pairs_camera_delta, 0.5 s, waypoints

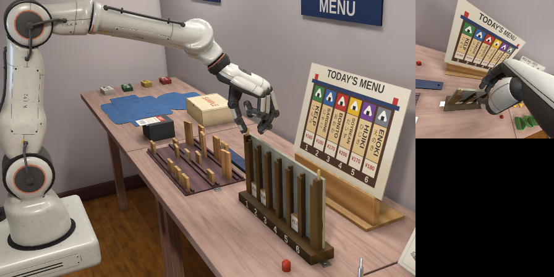R 125 -35 1382, 7 93 37, 100 -5 -8, 27, tips 22 42 177, 33 90 178, 9 91 177, -14 57 94, -30 55 85. Base. Camera 732, -8 -93 -36

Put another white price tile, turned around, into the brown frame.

position x=-64 y=-15 z=+54 rotation rx=+2.2 ry=+31.4 rz=+14.1 grip=+1 thumb thumb_x=+0 thumb_y=+0 thumb_z=+0 index index_x=+0 index_y=+0 index_z=+0 middle middle_x=+0 middle_y=+0 middle_z=+0 ring ring_x=+0 ring_y=+0 ring_z=+0 little little_x=+0 little_y=+0 little_z=+0 | base forward=+0 left=+0 turn_left=+0.0
